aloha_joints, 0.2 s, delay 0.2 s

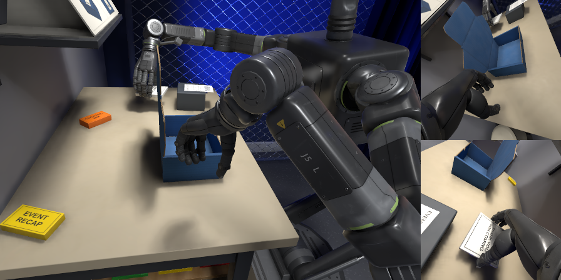R joints 90 63 -75 78 118 -78 -63, 529 -347 874, 0 1 -100, 25 97 0, 96, tips 15 -13 123, 21 98 126, 4 98 125, -12 98 121, -28 106 100. L joints 56 59 -19 120 94 -91 -10, 415 242 941, 0 0 -100, -51 86 0, 43, tips 15 -18 124, 21 -76 125, 5 -76 125, -13 -77 121, -28 -78 109. Torso joints 188. Base. Camera 512 645 1234, -19 -84 -50, -98 18 8
[0.972, 1.033, -0.332, 2.099, 1.641, -1.591, -0.180, 0.45, 0.015, -0.018, 0.124, 0.021, -0.076, 0.125, 0.005, -0.076, 0.125, -0.013, -0.077, 0.121, -0.028, -0.078, 0.109, 1.574, 1.100, -1.313, 1.360, 2.052, -1.365, -1.101, 1.00, 0.015, -0.013, 0.123, 0.021, 0.098, 0.126, 0.004, 0.098, 0.125, -0.012, 0.098, 0.121, -0.028, 0.106, 0.100, 0.188, 0.000, 0.000, 0.000]

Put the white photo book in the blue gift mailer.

[0.967, 1.035, -0.331, 2.099, 1.640, -1.588, -0.183, 0.45, 0.015, -0.018, 0.124, 0.021, -0.076, 0.125, 0.005, -0.076, 0.125, -0.013, -0.077, 0.121, -0.027, -0.078, 0.109, 1.604, 1.099, -1.334, 1.419, 2.048, -1.376, -1.062, 0.84, 0.014, 0.006, 0.127, 0.021, 0.090, 0.127, 0.004, 0.092, 0.125, -0.013, 0.094, 0.122, -0.028, 0.106, 0.100, 0.189, 0.000, 0.000, 0.000]
